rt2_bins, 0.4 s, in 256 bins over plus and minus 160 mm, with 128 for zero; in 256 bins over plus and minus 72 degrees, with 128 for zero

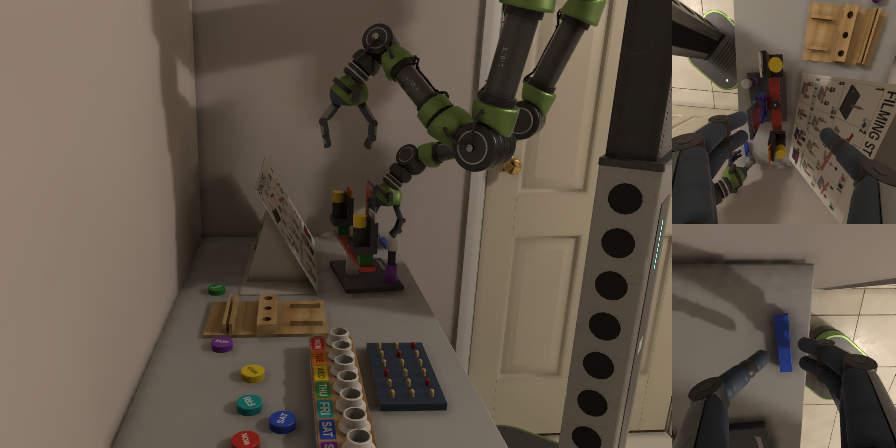R 569 -125 43, 0 0 -100, -71 -71 0, 31, tips 0 -25 146, 12 24 147, -12 24 146. L 483 221 367, 0 0 -100, 77 64 0, 79, tips 0 49 146, 12 -47 147, -12 -47 147. Base. Camera -309 1396 578, 55 -79 -28, -82 -58 2

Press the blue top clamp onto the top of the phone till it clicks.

0 128 128 112 128 128 128 190 128 128 128 128 128 128 128 128 128 128 128 128 128 128 128 95 128 128 128 128 128 128 128 128 128 128 128 128
